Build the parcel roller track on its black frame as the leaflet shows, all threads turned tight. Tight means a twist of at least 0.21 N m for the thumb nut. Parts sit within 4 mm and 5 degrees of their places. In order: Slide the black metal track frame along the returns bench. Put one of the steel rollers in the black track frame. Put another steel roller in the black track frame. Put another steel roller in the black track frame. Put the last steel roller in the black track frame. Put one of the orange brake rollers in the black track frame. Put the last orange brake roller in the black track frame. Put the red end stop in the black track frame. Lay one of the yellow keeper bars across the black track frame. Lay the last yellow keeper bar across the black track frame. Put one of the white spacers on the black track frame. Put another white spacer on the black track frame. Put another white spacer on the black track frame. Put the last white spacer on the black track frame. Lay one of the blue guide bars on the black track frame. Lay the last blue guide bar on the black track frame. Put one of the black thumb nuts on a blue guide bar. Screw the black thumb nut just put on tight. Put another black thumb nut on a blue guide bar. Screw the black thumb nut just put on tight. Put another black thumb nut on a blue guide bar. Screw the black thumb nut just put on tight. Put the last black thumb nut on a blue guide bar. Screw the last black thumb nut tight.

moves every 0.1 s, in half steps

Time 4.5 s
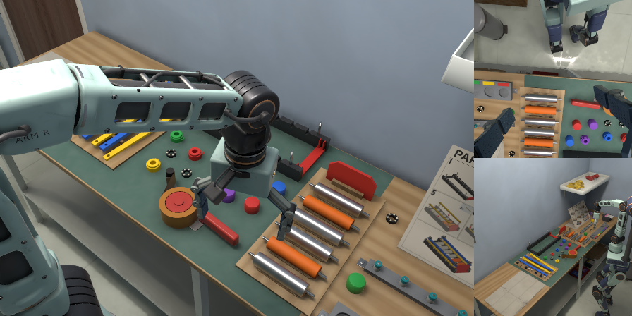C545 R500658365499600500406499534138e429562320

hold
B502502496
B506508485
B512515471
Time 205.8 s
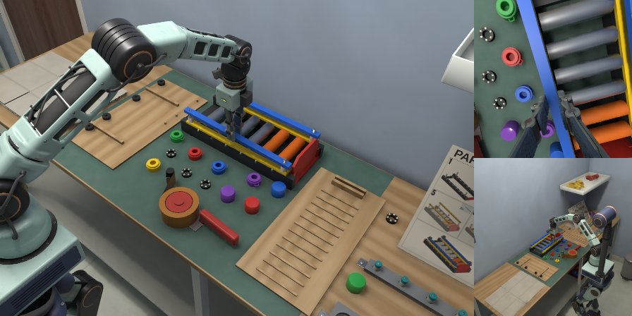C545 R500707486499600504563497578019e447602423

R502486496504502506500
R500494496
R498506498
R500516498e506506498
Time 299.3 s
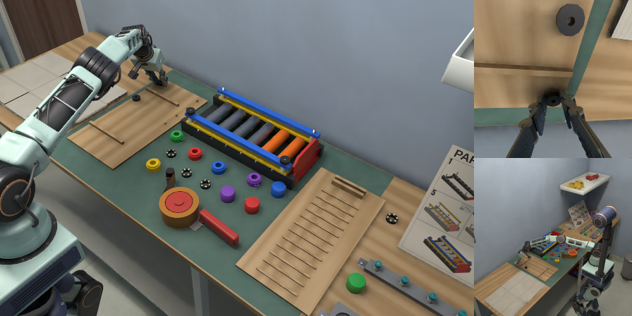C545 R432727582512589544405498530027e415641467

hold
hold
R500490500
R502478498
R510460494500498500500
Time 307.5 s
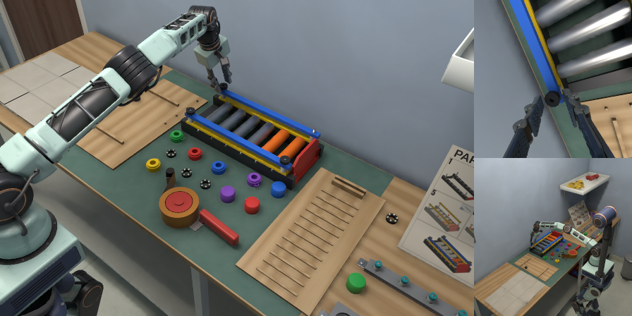C545 R491704546518595526439532428040e441629448

R500500500479402473500
R500500500479402475500
R500504502479404475500e506514498
R502508502481402473500
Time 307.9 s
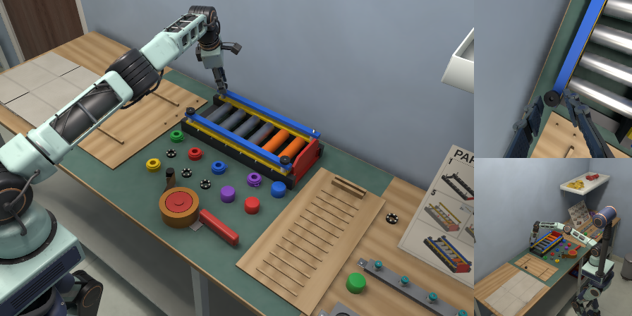C545 R491704546518595525510524403040e442631448

R504510502481402473500
R502508502481408475486
R498504504488444484500
hold
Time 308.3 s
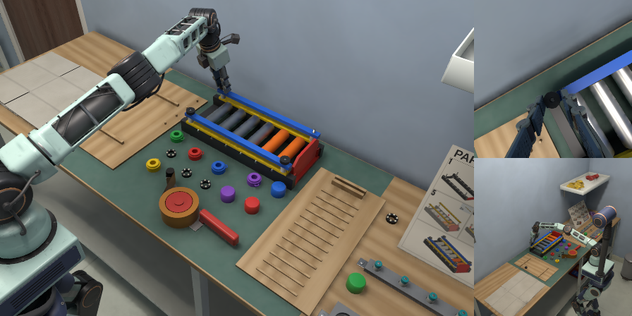C545 R491706547518595526561510421030e443633448

R500500500
R502500498502508502500
R502500498510544514500
R502500498519586523495
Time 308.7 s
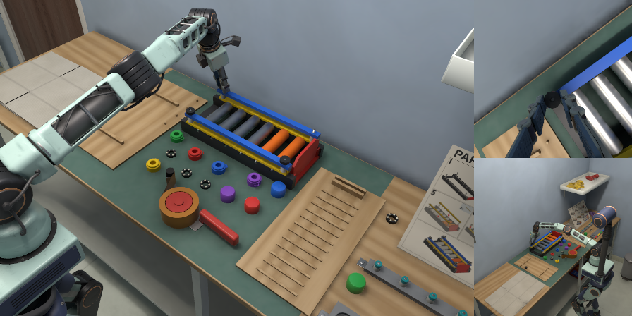C545 R491706547518595526541517410030e443633448

R502500498521608529500
R502498498523610529500
R504498498523610529500
R504496496523610529500e502500498
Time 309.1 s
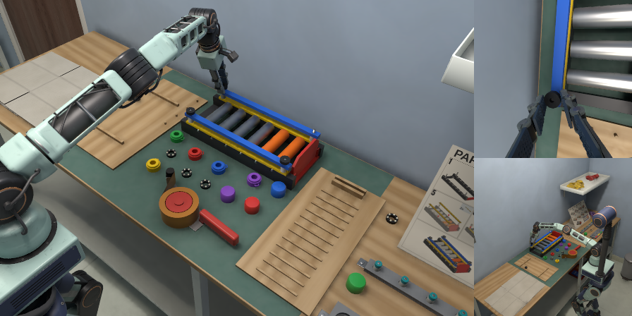C545 R491706547518595526459531414029e441632450

R504498496523610529500
R502498496523610529500
R500498496523610531500
R500498496523610531500
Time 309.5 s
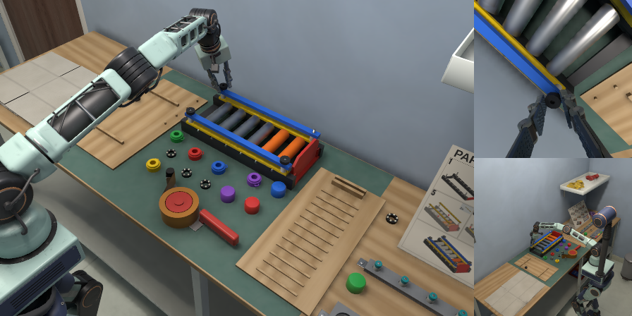C545 R492706547518595526405524478028e441631449

R500498496523610529500
R500498498521610529500
R500498498521610531500
R502498498523610531500
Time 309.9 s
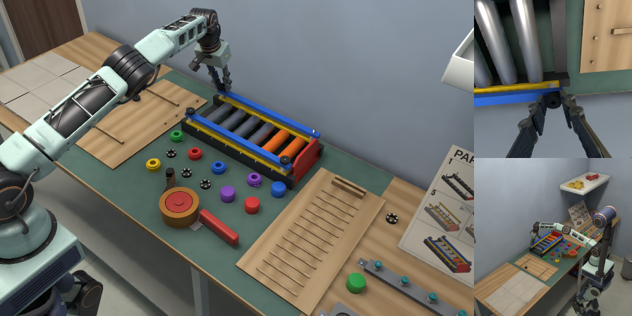C545 R492706546518595525418500557027e439630450

R502496498523608529508
R502496498523608529500
R502496498523608529500
R502498498523610529506e498494498
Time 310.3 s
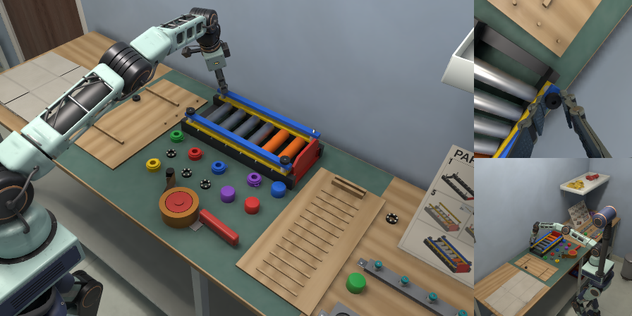C545 R491706547518595526488476596029e438629451

R502498496523608527500
R502498496523608529500
R502498496523608529500
R502498496521610529500
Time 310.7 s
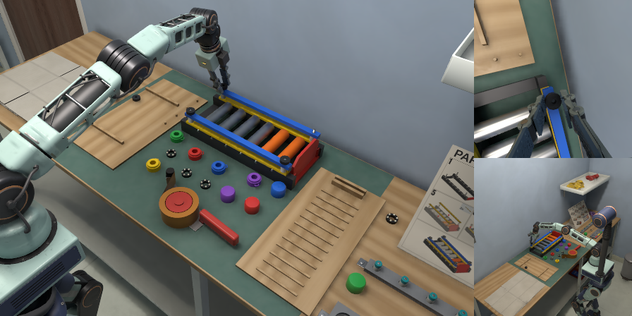C545 R492706547518595526566468568028e437628452

R500498496521610529500
R500498496521600527511
R500498496513564518500
R500498498504522506500
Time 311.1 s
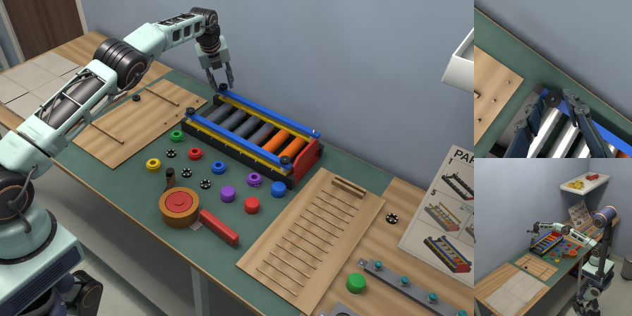C545 R492706546518595526596477516040e435627453

R500502500
R500502498500500500500
hold
hold
R498494500490454488500
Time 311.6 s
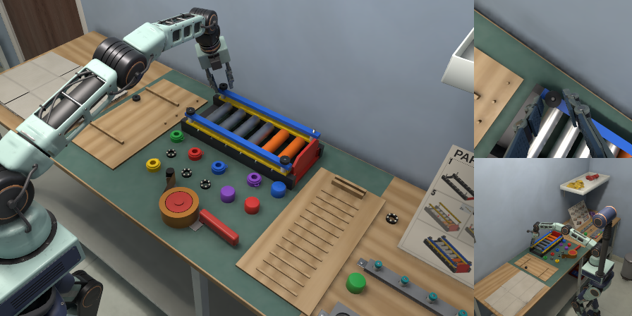C545 R492706546518595526596477515040e435627453

R498490500481410477500e510502492
R500488498479394471500e514496488
R500492496477390471500e510496490
R498494498477390471500e508500494
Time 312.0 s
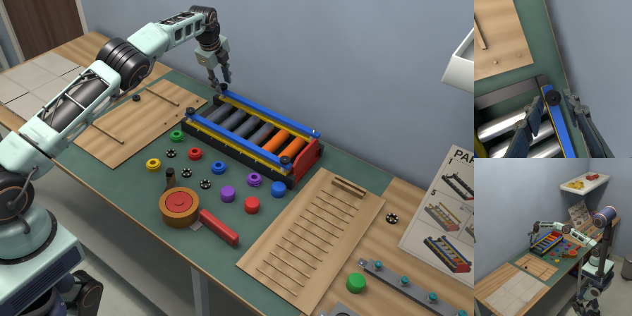C545 R491704546518595526554468578040e437626451

R500500500477392471500
R500502500477394471500
R500500500477390471500
R500500498477392471500
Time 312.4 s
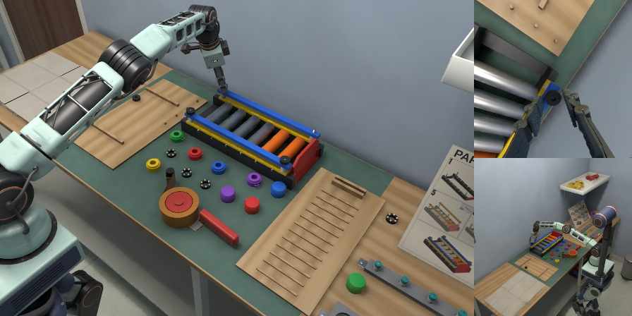C545 R491704546518595526472480594040e438627450

R502502498479394471500
R500500500479392471500
R500500502477392471500
R500500500477392471500e510512498
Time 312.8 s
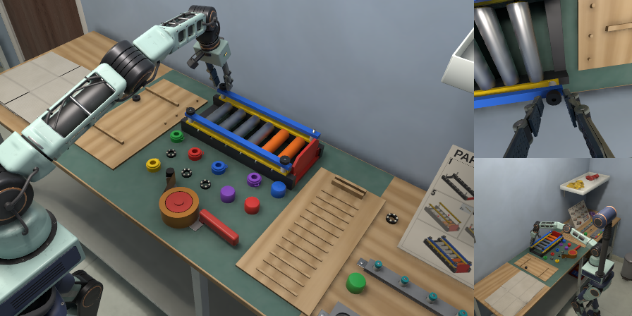C545 R491704546518595526411505545040e440628449

R500502500477392471500
R502500500477394471500
R498500502477392471500
R498500500477390471500
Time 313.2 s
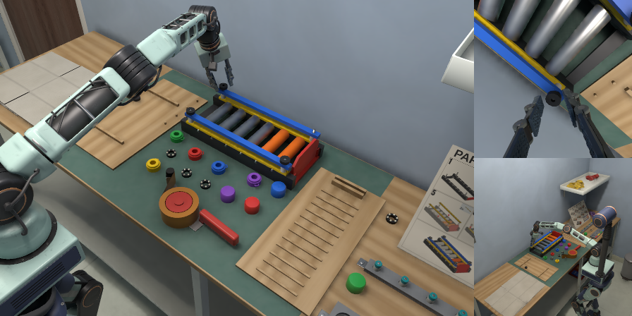C545 R491704546518595526411527464040e441630449

R500500498479392471500
R500500500479392471500
R500500502477392471500
R502504502477394471500
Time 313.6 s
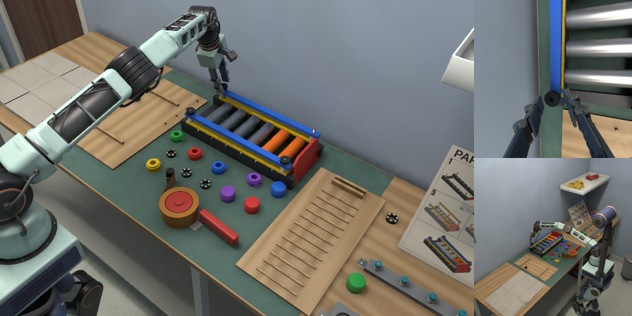C545 R491704546518595526472530409040e442630448

R502508502477390471500e506516498
R502510502477392471500e508518498
R502510502479400473487e504514498
R500504502487438482500
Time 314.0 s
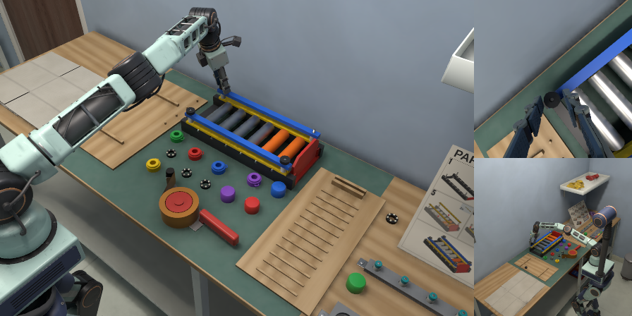C545 R492705546518595526552513416040e443633448

R500502500496478494500
hold
R502500498502508502495
R502500500510546512500
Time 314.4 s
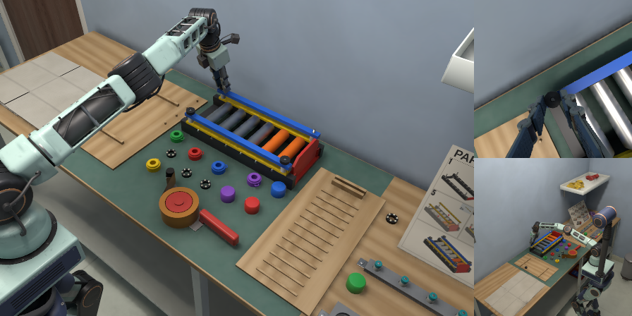C545 R491706547518595526559510420029e443633448

R502500500519586523500
R502498500523608529500
R502498498523610529500
R504498498523612531500
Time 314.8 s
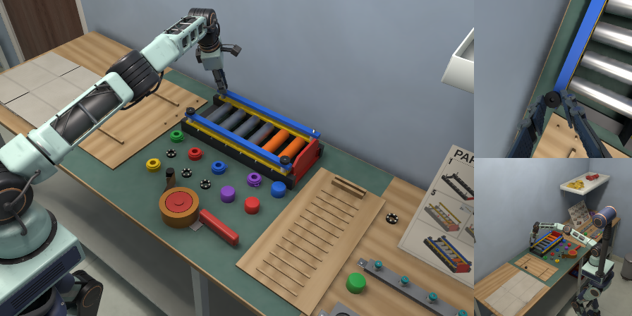C545 R491706547519595526489528405029e442632449

R504498498523610531500
R502498496523608529500
R502498496523610529500
R502498496521610529500e498500500
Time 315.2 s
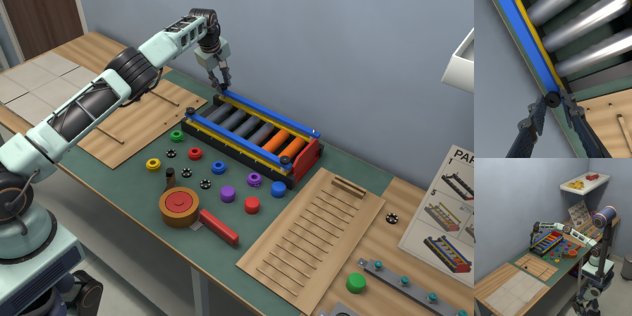C545 R492706547518595527419530449029e441631449

R502498496521612531500
R502498496523610531500
R500498496523608529500
R500498496521610529500
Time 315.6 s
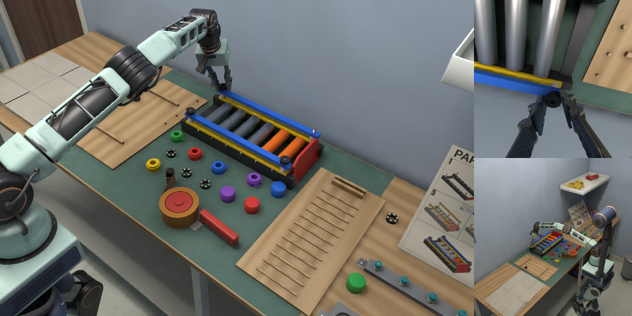C545 R492706547519595526405510529028e441630449

R500496496521610531500
R500496496523610531500
R500498498523610529500
R500498498523610529500
